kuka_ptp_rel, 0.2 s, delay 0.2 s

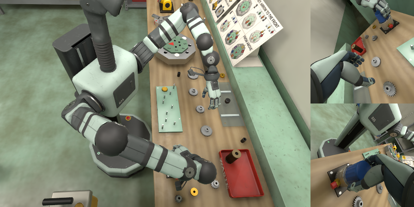R joints 129 11 23 74 -11 -87 -123, 485 -119 100, 1 0 -100, -84 54 -1, 71, tips 13 -3 104, 18 81 106, 3 81 106, -10 82 102. L joints 147 53 52 118 49 -17 -57, 467 184 150, -1 0 -100, -78 63 0, 56, tips 12 -5 104, 17 -73 105, 3 -74 105, -10 -74 102. Torso joints 587. Base. Camera 504 -369 845, -28 49 -83, 84 54 4

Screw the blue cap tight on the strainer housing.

R: PTP_REL {A1 0.38, A2 -6.25, A3 -5.73, A4 -1.60, A5 -7.20, A6 -2.78, A7 -9.56}
R: GRIP(53.9)
R: SET_thumb({thumb_x 0.0, thumb_y 3.3, thumb_z 0.0})
R: SET_index({index_x 0.0, index_y -6.9, index_z 0.0})
R: SET_middle({middle_x 0.0, middle_y -4.5, middle_z 0.0})
R: SET_ring({ring_x 0.0, ring_y -2.7, ring_z 0.0})
L: PTP_REL {A1 -0.06, A2 -0.01, A3 -0.01, A4 0.08, A5 -0.04, A6 0.11, A7 0.04}
L: GRIP(56.4)
